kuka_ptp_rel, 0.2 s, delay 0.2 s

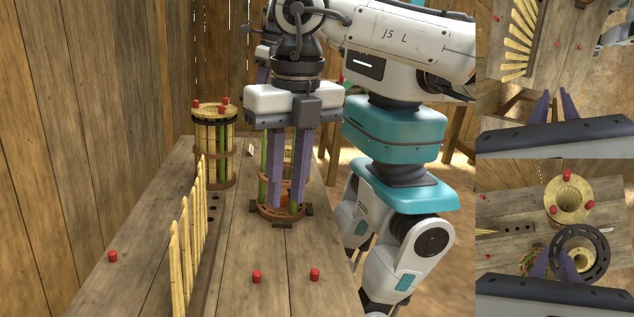R joints 123 46 -105 126 103 -88 106, 379 -191 339, 17 -11 -98, -49 -87 1, 29. L joints 109 67 -94 91 98 -103 -54, 455 416 347, 0 0 -100, -98 -20 0, 28. Torso joints 389. Base. Camera 592 847 608, -13 -90 -41, -99 14 2

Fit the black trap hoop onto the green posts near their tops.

R: PTP_REL {A1 0.28, A2 -9.99, A3 0.40, A4 -4.95, A5 3.03, A6 1.32, A7 8.28}
R: GRIP(17.7)
L: PTP_REL {A1 -0.02, A2 -0.04, A3 -0.01, A4 -0.11, A5 0.00, A6 0.01, A7 -0.06}
